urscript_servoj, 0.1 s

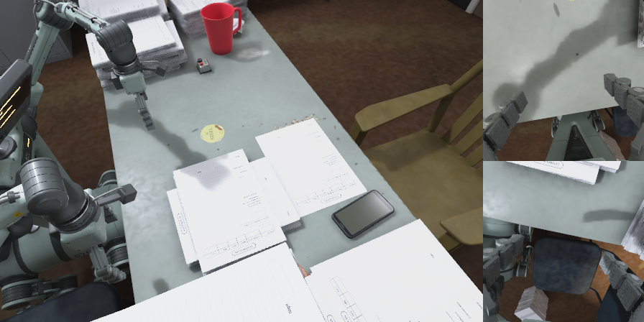R joints 17 134 4 103 138 -100 12, 355 -409 142, 0 0 -100, 0 -100 0, 116. L joints 134 14 -102 82 132 -96 66, 480 -23 113, 0 0 -100, 0 -100 0, 116. Torso joints 74. Camera 545 -694 712, 17 55 -81, 93 -36 -4
servoj([0.2896, 2.3437, 0.0672, 1.7923, 2.4000, -1.7471, 0.2077]) # right
rq_move(0) # right
servoj([2.3358, 0.2357, -1.7774, 1.4242, 2.3041, -1.6801, 1.1508]) # left
rq_move(0) # left
set_torso([0.074])

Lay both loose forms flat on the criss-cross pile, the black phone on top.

servoj([0.2812, 2.3603, 0.0804, 1.7625, 2.4150, -1.7666, 0.1952]) # right
servoj([2.3474, 0.2284, -1.7717, 1.3965, 2.3139, -1.7030, 1.1407]) # left
set_torso([0.051])
